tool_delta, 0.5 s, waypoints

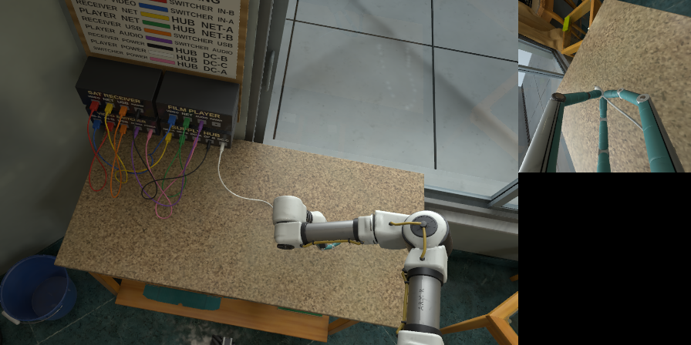R 369 1324 426, 68 73 -2, -73 68 3, 6, tips 0 -14 200, 7 1 199, -7 1 199. Base. Camera 1419, 8 89 44, 100 -8 0

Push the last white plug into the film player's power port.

R479516385480467474498t500500500i487499496m513498496 B500500500
